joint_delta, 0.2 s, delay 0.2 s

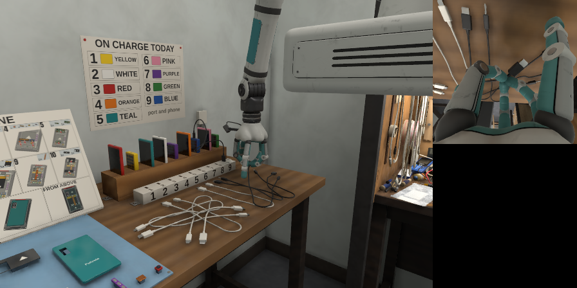R joints 25 56 105 0 19 114, 502 -203 60, 0 0 -100, -75 -66 0, 0, tips 0 -7 134, 96 -31 142, 5 6 134, -6 6 134, -95 -31 143. Torso joints 851. Base. Camera -32 560 354, 65 -72 -23, -74 -67 -1

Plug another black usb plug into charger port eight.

R499487504499511502500t500509492i493503503m494493493r507493492l504501502 B500500500
